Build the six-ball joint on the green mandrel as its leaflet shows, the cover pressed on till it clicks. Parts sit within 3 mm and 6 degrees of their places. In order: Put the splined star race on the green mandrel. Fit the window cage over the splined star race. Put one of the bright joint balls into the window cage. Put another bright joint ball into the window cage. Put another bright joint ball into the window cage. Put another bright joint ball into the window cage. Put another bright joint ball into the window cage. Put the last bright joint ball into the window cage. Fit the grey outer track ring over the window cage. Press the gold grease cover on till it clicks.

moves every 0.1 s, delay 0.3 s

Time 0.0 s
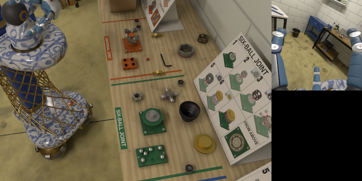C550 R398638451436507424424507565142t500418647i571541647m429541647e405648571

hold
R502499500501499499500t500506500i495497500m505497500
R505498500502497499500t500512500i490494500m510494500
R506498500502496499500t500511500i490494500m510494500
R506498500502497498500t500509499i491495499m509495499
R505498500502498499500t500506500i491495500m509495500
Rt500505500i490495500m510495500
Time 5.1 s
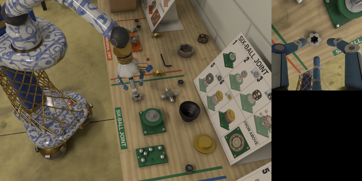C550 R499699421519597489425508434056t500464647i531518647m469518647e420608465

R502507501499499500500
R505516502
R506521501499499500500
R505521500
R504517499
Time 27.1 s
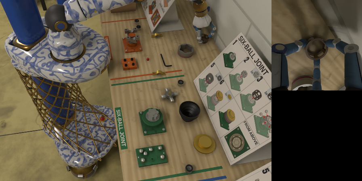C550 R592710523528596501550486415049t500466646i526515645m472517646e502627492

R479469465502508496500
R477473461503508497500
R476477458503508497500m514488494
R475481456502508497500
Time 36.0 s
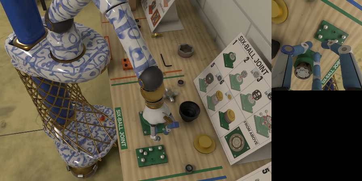C550 R522695363516598485402514489025t500479647i518510647m482511647e471587425

R502512493506515504500
R502511494505513504500
R501509495504511504500
R501507498503508503500
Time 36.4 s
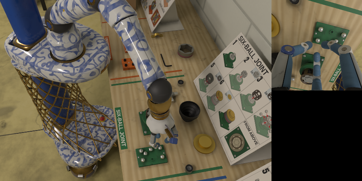C550 R523699359508599493401509514025t500479647i518510647m482511647e477597421

R501505499502506502500
hold
hold
hold
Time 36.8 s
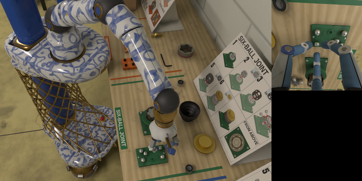C550 R524704358501600499405501531025t500479647i518510647m482511647e481605418

R503507501
R505515501
R504516501
R502513501
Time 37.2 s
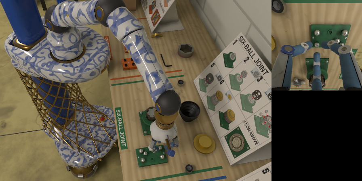C550 R524704357500600500406500533025t500479647i518510647m482511647e481606418

R501507501
R500502500
hold
hold
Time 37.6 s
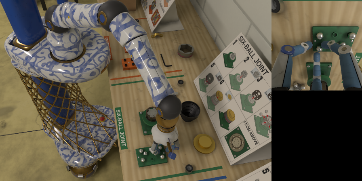C550 R525710358500600500406500533025t500479647i518510647m482511647e483610417

Rt500502500i498499500m502499500
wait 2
R500500500501500500500t500502500i498499500m502499500
Rt500502500m502499500
Rt500502500i498499500
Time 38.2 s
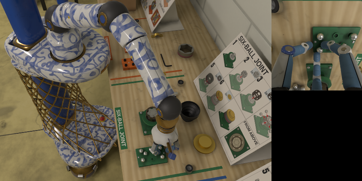C550 R526711358500600499406500533023t500481647i517510647m483510647e483610417

Rt500502500m502499500
Rt500502500i498499500m501498500
Rt500502500
Rt500503500
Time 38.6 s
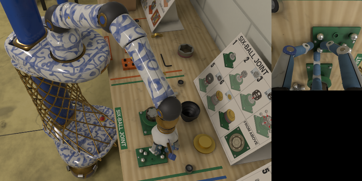C550 R526711358500600500406500533019t500483647i515509647m485509647e483611416

Rt500503500m502499500
hold
R500498500
R500491501
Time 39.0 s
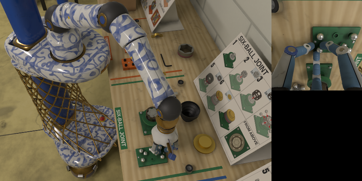C550 R526711358500600500406500533016t500486647i515508647m485508647e483611416

R500484502500500501500
R502478508501500504500
R504476516503500508500
R507484526504500512500
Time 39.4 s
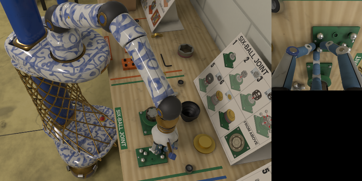C550 R526709358500600500406500533015t500488647i515508647m485507648e483610417

R509493535505500514500
R511498539506500515500
R510499537505500515500
R507501531505500513500
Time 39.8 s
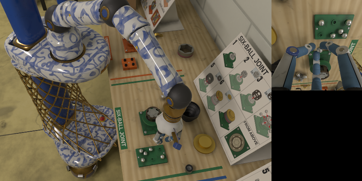C550 R527701365489599504406489533015t500488647i515508647m485507648e485608421

R505501524504500510500
R501501515503500508500
R499501508503500506500
R498501503
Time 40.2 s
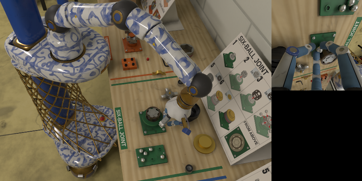C550 R530700381469594511411467531015t500488647i515508647m485507648e493616426

hold
hold
hold
R498502501
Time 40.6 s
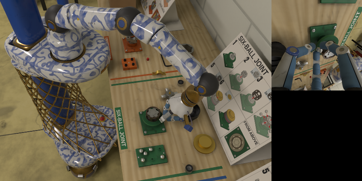C550 R530700385460591514414458530015t500488647i515508647m485507648e495621427

R495504503
R493503503
R494501502
R497500501
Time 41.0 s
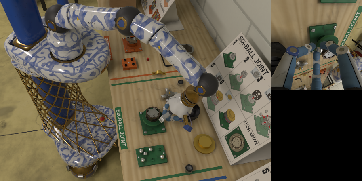C550 R530701386461591514414458530015t500488647i515508647m485507648e495621427

hold
hold
Rt500507497
Rt500509496
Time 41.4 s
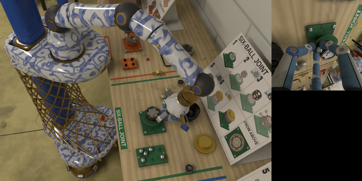C550 R528702387461591514414458530015t500488647i515508647m485507648e494618428

Rt500509496
Rt500508496
Rt500508496
Rt500507497
Rt500503498
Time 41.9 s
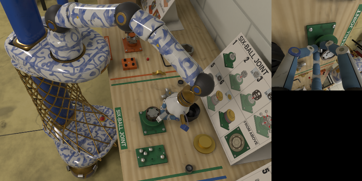C550 R528702387461591514414458530009t500496644i515508647m485507648e494618428

hold
Rt500499500
hold
Rt500500499
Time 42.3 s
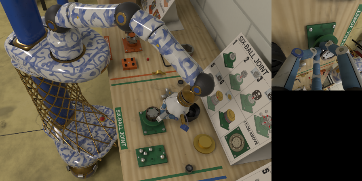C550 R528702387461591514414458530008t500504640i514508647m486507647e494618428

Rt500501499
Rt500483507i498499499m501500499
Rt500477508i503502499m497503499
R501500499t500479506i504503500m495503500
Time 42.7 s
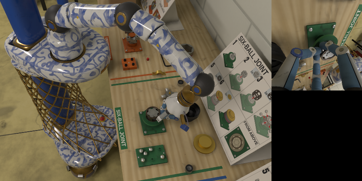C550 R528702387461591514414458530007t500504639i514508647m486507647e494618428

R503500499
R503499499
R505493498m499501500
R507487497500499499500
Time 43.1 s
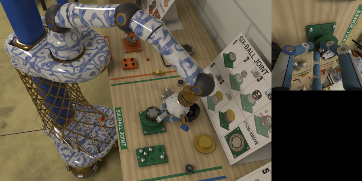C550 R528702386461591514414458530022t500481646i516509646m484509647e494618428

R506482495500496497500
R502480492499494494500
R494486485499491492500
R487494478499489491500
